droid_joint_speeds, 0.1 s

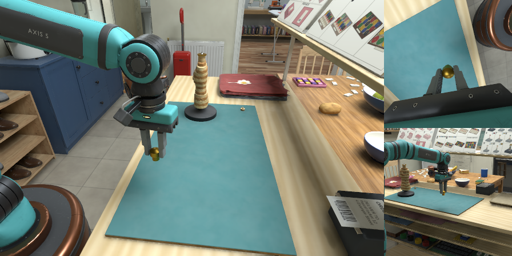R joints 11 1 103 0 76 -83, 651 -121 119, 0 -1 -100, -95 32 0, 27. Camera 717 -580 461, 5 85 -52, 100 -5 0

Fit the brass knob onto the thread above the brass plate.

[-0.41, 0.07, -0.31, -0.01, 0.24, -0.83, 0.85]
